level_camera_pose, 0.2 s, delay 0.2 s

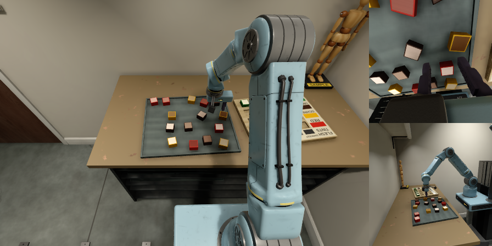R 123 577 557, 0 100 0, 100 0 1, 46. Base. Camera 662, 0 78 63, 100 0 0
R531644389500600500600500501046 B500500500

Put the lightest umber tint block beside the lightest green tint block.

R506644382500600500600500497046
